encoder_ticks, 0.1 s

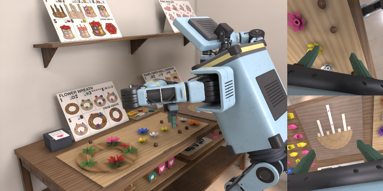R joints 4 121 34 112 119 -86 36, 424 -370 285, 0 0 -100, 0 100 0, 110. L joints 111 42 -94 133 -98 88 -36, 349 144 81, 0 1 -100, -79 62 1, 81. Torso joints 405. Base. Camera -467 1177 600, 68 -69 -26, -72 -69 -6
2092,3426,2435,3318,3403,1066,2456,110,3311,2520,979,3563,930,3046,1637,81,405,0,0,2048

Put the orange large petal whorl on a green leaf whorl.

2093,3425,2435,3318,3403,1066,2456,110,3295,2399,985,3513,923,3052,1685,81,405,0,0,2048
